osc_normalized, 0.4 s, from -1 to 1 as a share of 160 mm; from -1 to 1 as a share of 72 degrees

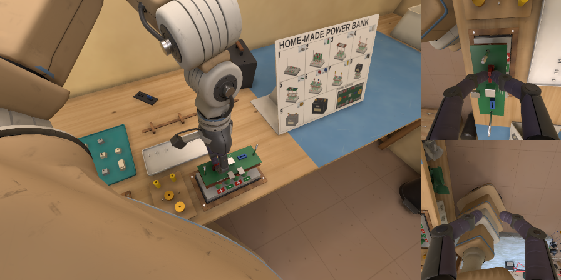R 302 -268 222, 0 0 -100, -50 -86 0, 25, tips 0 -21 146, 0 21 147. L 257 145 121, -5 -9 -99, 50 86 -10, 1, tips 0 7 144, 0 -10 147. Base. Head 35 56. Camera 83 40 523, 46 32 -83, 57 -82 0

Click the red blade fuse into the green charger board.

[-0.002, -0.001, 0.000, 0.000, 0.000, 0.000, 0.61, 0.000, 0.000, 0.000, 0.000, 0.000, 0.000, 0.131, 0.197, 0.150, 0.013, 0.009, 0.148, 0.61, 0.000, 0.085, 0.009, 0.000, -0.073, -0.002, 0.000, 0.000, 0.000, 0.000, 0.000]
